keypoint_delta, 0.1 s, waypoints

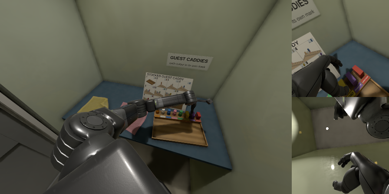R 362 246 -108, 68 -55 48, -54 -82 -17, 50, tips 15 14 124, 24 79 125, 6 80 125, -10 40 66, -22 39 59. L 354 563 482, 24 97 -6, -43 5 -90, 63, tips 15 -8 124, 24 -86 126, 7 -86 125, -10 -40 65, -21 -39 59. Base. Head 48 43. Camera 689, 0 68 74, 100 0 0

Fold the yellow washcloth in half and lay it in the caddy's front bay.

R501501500498498500497498500t500500500i500500499m500500501r500500500l500500500 L461487508469503513495502485t500500500i500500500m500500500r500500500l500500500 B500500500 E496500
